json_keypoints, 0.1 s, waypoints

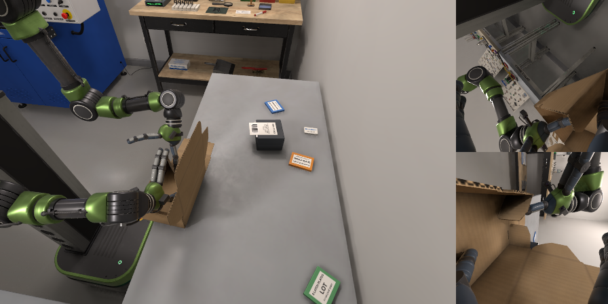R 534 20 101, 15 96 -23, -13 25 96, 126, tips 0 -91 134, 12 102 128, -12 102 129. L 429 84 84, -45 -77 -46, 71 0 -71, 126, tips 0 103 126, 12 -101 129, -12 -101 129. Base. Camera 803 -412 753, -11 65 -75, 99 17 0
{"right": {"points": [516.1, -95.1, 128.1, 543.2, 2.2, 30.5, 524.1, 38.5, 170.7], "thumb": [0.0, -91.5, 134.3], "index": [11.5, 102.4, 128.5], "middle": [-11.5, 102.3, 128.6]}, "left": {"points": [483.4, 176.1, 138.5, 480.8, 84.3, 32.2, 377.5, 83.9, 135.5], "thumb": [0.0, 103.2, 126.4], "index": [11.5, -101.2, 129.3], "middle": [-11.5, -101.2, 129.3]}, "base": [0.0, 0.0, 0.000]}

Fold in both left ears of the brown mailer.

{"right": {"points": [515.5, -93.7, 117.7, 541.2, 5.9, 22.1, 523.2, 39.0, 163.2], "thumb": [0.0, -109.3, 117.4], "index": [11.5, 102.3, 128.6], "middle": [-11.5, 102.6, 128.4]}, "left": {"points": [465.7, 154.2, 136.7, 459.6, 62.9, 30.1, 356.6, 65.7, 133.7], "thumb": [0.0, 105.7, 124.7], "index": [11.5, -102.6, 128.0], "middle": [-11.5, -102.6, 128.0]}, "base": [-0.4, 0.1, 0.000]}
